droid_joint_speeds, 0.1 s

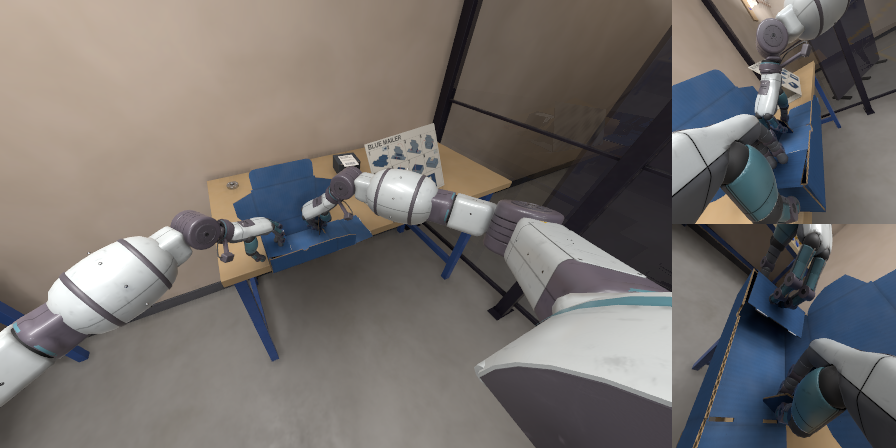R joints 64 50 -64 88 72 -49 -38, 765 -264 43, 26 -19 -95, 44 90 -6, 0, tips 19 48 152, 29 65 154, 5 65 153. L joints 66 33 -70 95 70 -44 -11, 688 -63 80, 10 -18 -98, -42 88 -21, 54, tips 22 -24 153, 30 -97 154, 6 -100 154. Torso joints 557. Base. Head -25 42. Camera 118 -35 665, 67 -31 -67, -42 -91 0

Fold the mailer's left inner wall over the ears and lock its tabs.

[0.00, 0.00, 0.00, 0.00, 0.00, 0.00, 0.00, 1.00, -0.010, 0.000, 0.000, 0.000, 0.000, 0.000, 0.000, 0.000, 0.000, 0.01, -0.07, 0.06, -0.28, 0.70, -0.04, -0.93, 0.49, 0.000, 0.055, 0.003, 0.000, -0.032, 0.004, 0.001, -0.020, 0.009, 0.000, 0.000, 0.000, 0.00, 0.00, 0.00]
